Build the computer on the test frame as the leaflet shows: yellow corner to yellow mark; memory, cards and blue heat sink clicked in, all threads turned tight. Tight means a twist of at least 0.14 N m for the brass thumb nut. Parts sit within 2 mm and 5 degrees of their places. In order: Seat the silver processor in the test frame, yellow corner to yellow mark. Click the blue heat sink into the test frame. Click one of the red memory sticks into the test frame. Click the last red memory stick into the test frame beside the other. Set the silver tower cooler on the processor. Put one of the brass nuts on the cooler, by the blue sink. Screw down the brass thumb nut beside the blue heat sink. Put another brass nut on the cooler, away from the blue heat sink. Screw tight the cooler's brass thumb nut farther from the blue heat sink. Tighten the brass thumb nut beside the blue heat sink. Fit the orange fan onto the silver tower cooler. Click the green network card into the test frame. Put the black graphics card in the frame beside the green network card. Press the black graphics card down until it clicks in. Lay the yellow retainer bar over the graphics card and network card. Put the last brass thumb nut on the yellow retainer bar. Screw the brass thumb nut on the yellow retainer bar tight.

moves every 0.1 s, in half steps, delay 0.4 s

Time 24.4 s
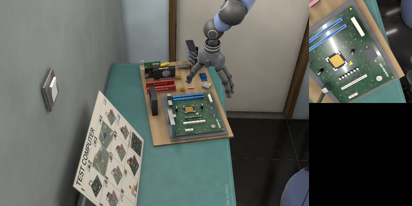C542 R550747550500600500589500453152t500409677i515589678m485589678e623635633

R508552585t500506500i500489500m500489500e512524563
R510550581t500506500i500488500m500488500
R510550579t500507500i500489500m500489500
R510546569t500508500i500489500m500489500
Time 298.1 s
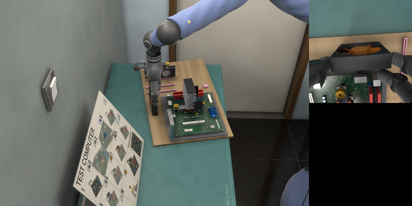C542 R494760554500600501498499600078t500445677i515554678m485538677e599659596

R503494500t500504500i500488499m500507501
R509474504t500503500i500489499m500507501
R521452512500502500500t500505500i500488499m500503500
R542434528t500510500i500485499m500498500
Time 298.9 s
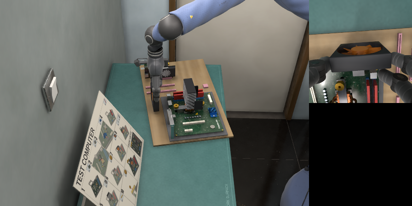C542 R498752557499600501499499600079t500445677i515553678m485540677e604652601

R582440544t500509500i500485499m500504501
R594454538t500506500i500486499m500506501
R600468525t500504500i500488500m500507501
R599484500t500504500
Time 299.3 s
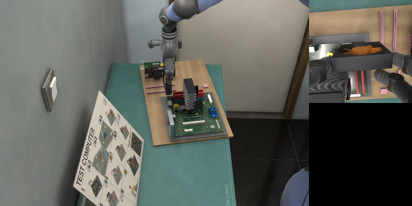C542 R513738567499600501500499600074t500447676i515555678m485533676e616639616

R588494467t500507499i500485499m500501500
R559498429t500513499i500482498m500496499e504492488
R530500403t500518498i500480498m500492499e483498451
R513500401e476502438
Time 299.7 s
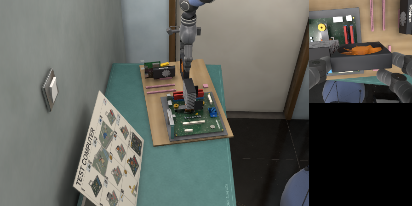C542 R533731573499600502501498600079t500445677i515554678m485539677e628630632

R504500416t500516499i500481499m500497500
R499496443t500511500i500484499m500502501
R499496464t500508500i500486499m500505501
R500496480t500505500i500487499m500506501
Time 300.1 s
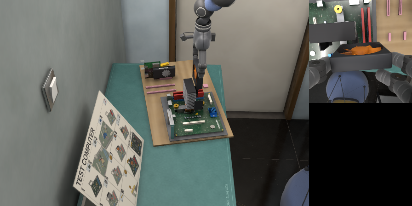C542 R541731556500600502501498600075t500446676i515554678m485534677e628629625

Rt500504500i500488499m500505500
Rt500506500
Rt500510500i500484499m500499500
Rt500516498i500481498m500494499
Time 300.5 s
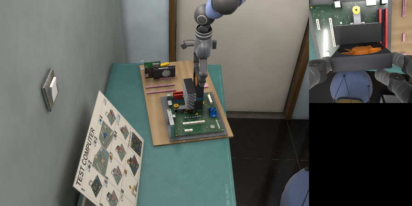C542 R541731547500600502501498600077t500446677i515555678m485537678e625629619

R500500500t500518498i500479498m500492499
R497502500
R496502499499502502500i500478498
R498502499
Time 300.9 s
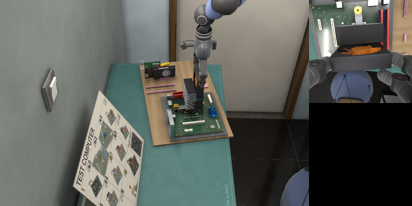C542 R541731547500600502501498600078t500445677i515554678m485539677e625629619

hold
R501500498
hold
hold
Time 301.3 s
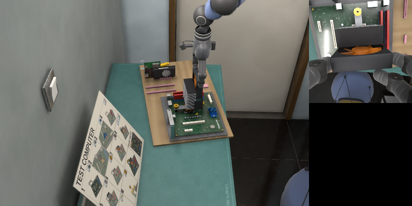C542 R540732547499600501501499600074t500447676i515554678m485532677e625630620

hold
R502498497
R501498496502500501500
R501502496
R502506497
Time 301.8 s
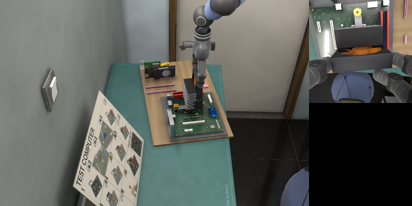C542 R540732547499600501501499600074t500447676i515554678m485532677e624630620

R504508498
R501508498
R501506498
R502502497
hold
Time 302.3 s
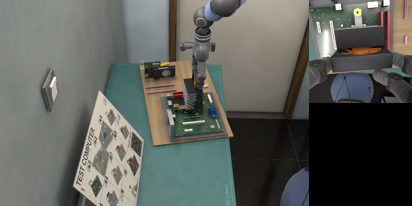C542 R540734547499600502501498600074t500447676i515554678m485532677e624631620

Rt500515499
hold
R501500498
R501516498
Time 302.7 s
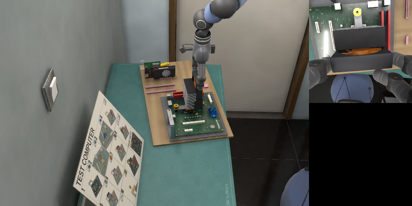C542 R540735547499600502501498600074t500447676i515554678m485532677e623632620

R504536498
R501540498
R501532498
R502518497
R502510497
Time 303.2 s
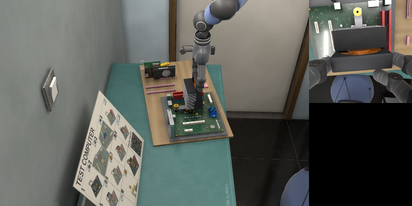C542 R540739547499600502501498600074t500447676i515554678m485532677e622633621

hold
hold
hold
Rt500509500i500488500
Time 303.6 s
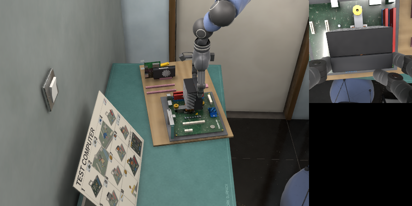C542 R540744547499600502501498600074t500447676i515554678m485532677e620636622

Rt500501500i500499500
Rt500499500i500501500m500501500
Rt500497500i500502500m500503500
Rt500496500i500503500m500505500
Rt500493500i500507500m500512501
Rt500489500i500512500m500525501
Rt500493500i500508500m500525501
Rt500498500i500502500
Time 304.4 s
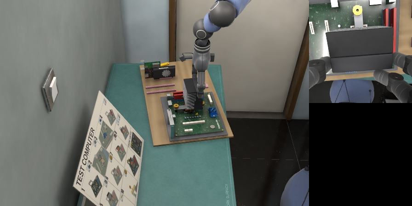C542 R539745547499600502501498600080t500444677i515557678m485534677e619636622

Rt500501500i500496500
Rm500503500
hold
hold
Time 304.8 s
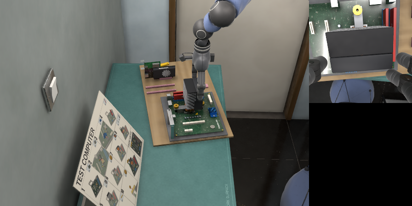C542 R540745547499600502501498600105t500435677i515567678m485557678e619636622

hold
R501472498t500503500i500498500m500497500
R499444502500502500500t500511500i500489500m500488500
R493424510502514501500t500511500m500488500
R485428524503530500500t500509500i500489500m500488500
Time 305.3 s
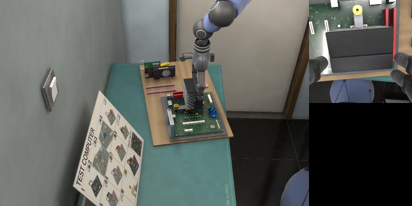C542 R540745547499600502501498600104t500436677i515563678m485562678e619636622

R475458538503548500500t500505500i500489500m500488500
R471496548504558498500t500504500i500488500m500488500e493506493
R469518554504564498500t500508500i500488500m500488500e490508493
R468518551503564500500t500511500i500488500m500488500e483516500
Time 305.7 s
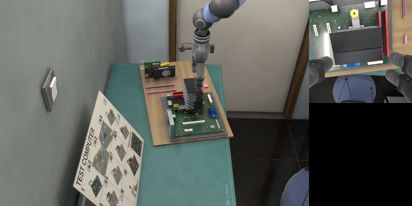C542 R538731550499600502512498599082t500447677i515553678m485550678e624631620

R470520552503564500500t500512500i500487500m500488500e476528510
R469520554503564500500t500512500i500487500m500488500e480520500
R467522553504564498500t500512500i500487500m500489500e478522499
R469520549504562498500t500512500i500494500m500495500e471534506
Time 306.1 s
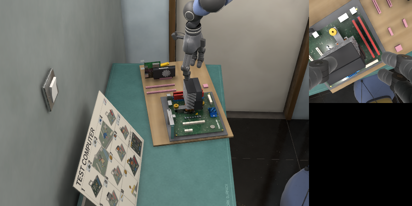C542 R531733561502600504555496584061t500455677i515539679m485536678e622633620

R468522551503562500500t500504500m500499500e475532507
R469520554501564498500t500507498i500493498m500493498e480524503
R470518552501564498500t500504500i500497500m500498500
R470518552503562500500t500507498i500494498m500495498
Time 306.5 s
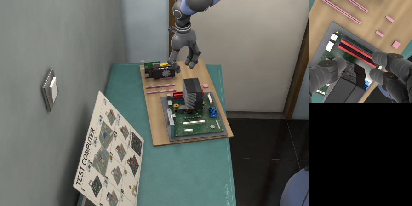C542 R525737571505600504584494554035t500468677i515526679m485525678e619636621

R469522554501562498500t500516494i500488495m500489496e476532505
R467520553501564498500t500501500i500499500m500499500e479530505
R468518551501564498500t500497502i500505502m500504502
R470520552501562498500
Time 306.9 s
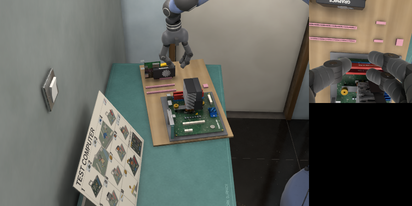C542 R518742583508600501599492510023t500475676i515521678m485521677e615642624

R469522554500562500500e480536518
R469522554500564500500e483534517
R469516554500564500500m500501500
R469520554500562500500
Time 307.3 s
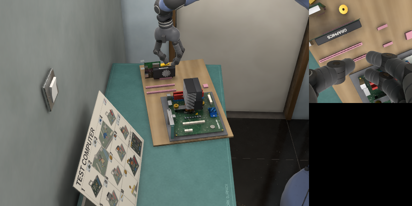C542 R509748596510599496590490458020t500478676i515520678m485520678e609651629

R469522554498562499500e484540523
R471522551497562500500e485534524
R474514546499556502500
R479512539499548502500
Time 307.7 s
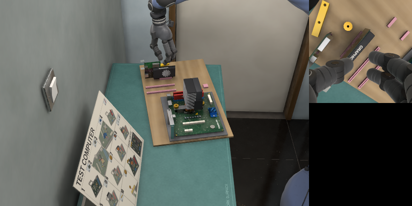C542 R502753608508599492561489422022t500477676i515522678m485522678e606658634

R485510528500534500500
R490506517500522500500
R498500503502510501500
R500496500
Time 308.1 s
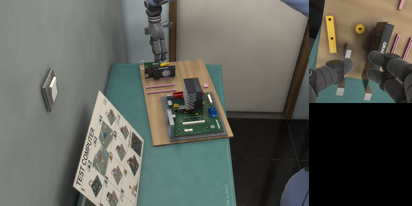C542 R496757617504599488528487405022t500477676i515522678m485522678e605663639

hold
R504498498500500500500
R504500498
R503514500
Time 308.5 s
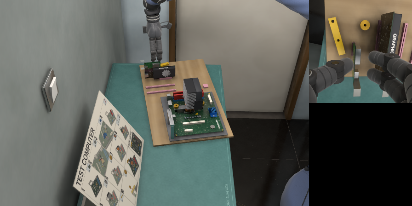C542 R494758621502599487514487402022t500477676i515522678m485522678e604667642

R503530500499500502500
R504540498
R503540500
R502530497
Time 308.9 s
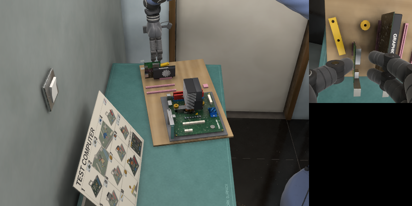C542 R494759621502599487514487402022t500477676i515522678m485522678e604667642

R502520497
R504506498
hold
hold
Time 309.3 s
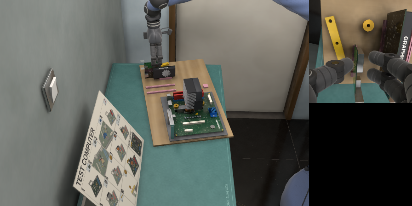C542 R494768621502599487514486402022t500477676i515522678m485522678e604672647

hold
R501498498t500503500i500496500m500496500
Rt500504500i500495500m500495500
Ri500495500
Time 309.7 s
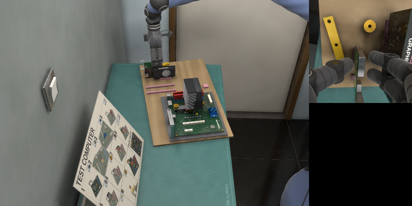C542 R494769621502599486514486402022t500477676i515522678m485522678e604673648

Rt500504500i500495500m500495500
Rt500504500i500495500m500495500
Rt500504500i500495500m500495500
Rt500501500i500499500m500499500
Rt500510496i500492497m500492497
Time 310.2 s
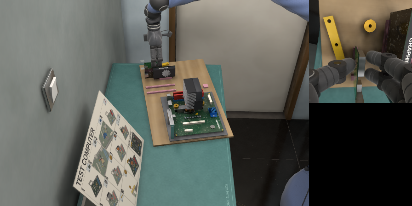C542 R494769621502599486514486402013t500481676i515517678m485517678e604673648

Rt500520490i500484492m500485493
Rt500527485i500478489m500479489
Rt500526486m500480490
Rt500526487m500479491
hold
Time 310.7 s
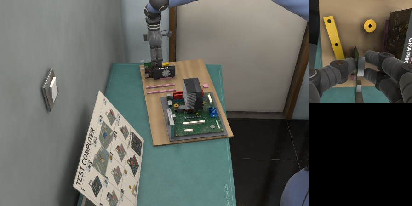C542 R494769621502599486514486402008t500484676i515514678m485514678e604673648

hold
R502470497
R502440494
R505412479
R505404459e501450437
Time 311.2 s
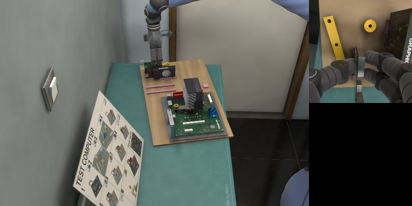C542 R494769621502599486514486402006t500485675i515513677m485514677e604673648

R506416430e501448427
R507438409e497464432
R509460395
R510472391
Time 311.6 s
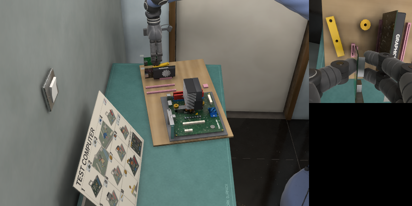C542 R494759620502599486514486402006t500485675i515513677m485513678e605668644

R510476387e492486443
R512476388e497480436
R513472386502500501500e494486437
R515474387e492494443
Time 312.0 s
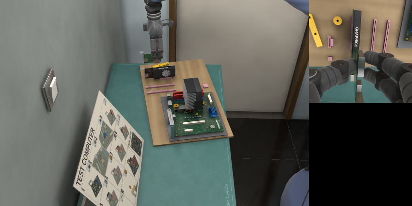C542 R495745599502599487514487402006t500485675i515513677m485513678e605657629

R524474392e496494455
R536476395e500492466
R548474399499502502500e508484476
R559474402e518470478
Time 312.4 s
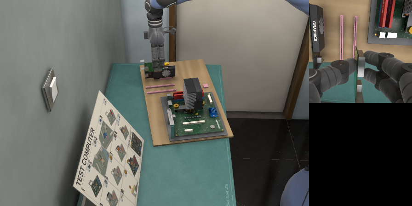C542 R497740575501599488514488402006t500485675i515513677m485513678e605652617

R565474406e520468482
R568474409500500500500
R567476410
R569478411
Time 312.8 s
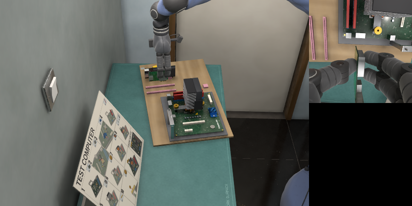C542 R505736553501599488513488402006t500485675i515513677m485513678e609647611

R569480411
R567490410
R550526420500500500500e487512481
R529568439e471534489
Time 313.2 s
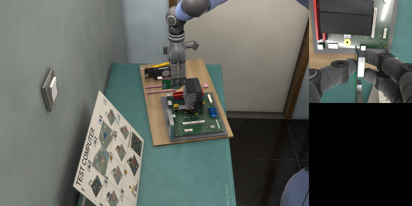C542 R519731534500599489513489402006t500485675i515513677m485513678e612642609

R506596465e458554500
R492606484e455564507
R486596495e461558506
R488578496e468550504
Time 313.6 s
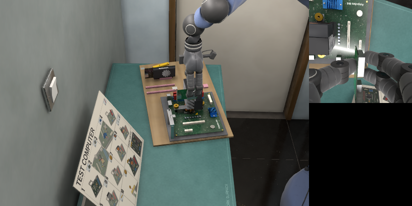C542 R531733517500599489513489401006t500485675i515513677m485513678e610643605

R491556499e476538502
R496538499
R498516499
hold
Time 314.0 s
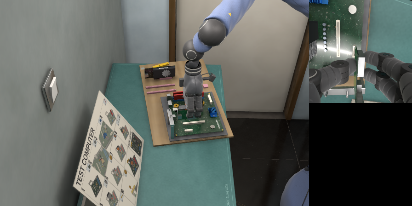C542 R529754514501599489513489401006t500485675i515513677m485513678e603654606

hold
hold
R498504496
R496508495500502500500
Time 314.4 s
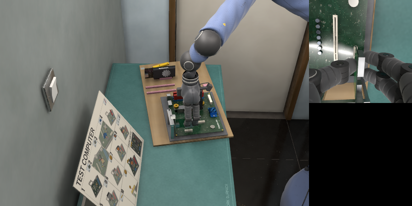C542 R528762514500599488513488402006t500485675i515513677m485513678e601657607

R498506496
R500500497
hold
hold
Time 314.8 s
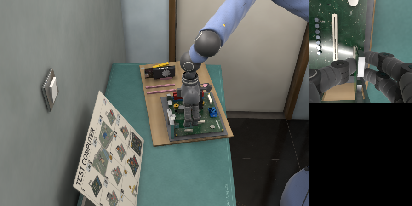C542 R527763513500599488513488401006t500485675i515513677m485513678e600658606

hold
R501498498501500498500
R501502498
R501506498
R503508500
R503506500
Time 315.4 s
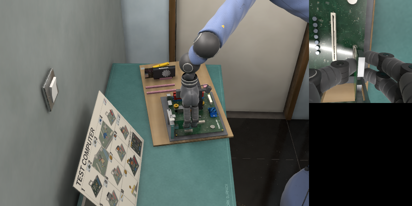C542 R527763513500599488512488401006t500485675i515513677m485513678e600659606

R501504498
hold
hold
hold
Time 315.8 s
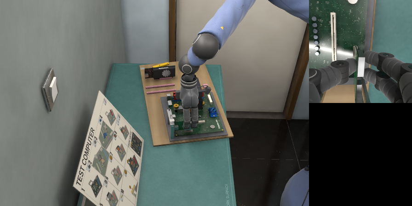C542 R527765513501599489512489401006t500485675i515513677m485513678e599660606

R504500498500500503500t500533481i500473487m500473486
R503504500t500535480i500472486m500471485
R503506500499500502500
R501510498
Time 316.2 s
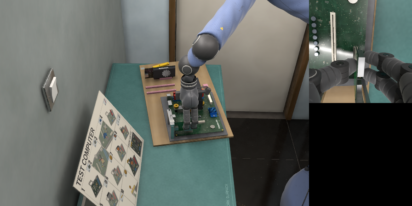C542 R527765513501599489512489401006t500485675i515513677m485513678e599660606

R502514501
R503516500
R503520500
R502524501t500534479i500471485
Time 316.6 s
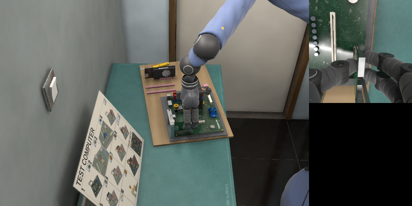C542 R527766513500599488512488401006t500485675i515513677m485514677e599660607

R502526501
R502528501
R502528501
hold
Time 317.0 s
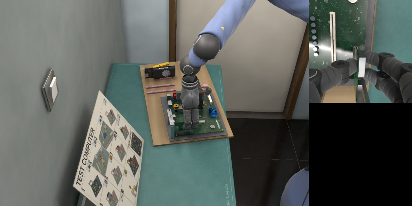C542 R527766513500599488513488402006t500486675i515514677m485514677e599661607

hold
R503532502
R502534504
R500534503
hold
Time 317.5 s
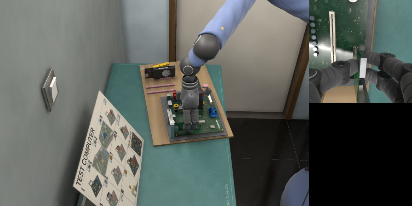C542 R527766513500599488513488402005t500487674i515515677m485515677e599661607

R502532501t500531482
hold
R502530501
R503520500
R502508497
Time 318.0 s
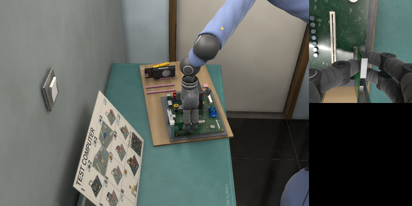C542 R527767514499599487512487402005t500488673i515516677m485516677e598662608

R502502497
R502496497
R502494497502500501500
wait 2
R502494497t500517492i500484494m500484494
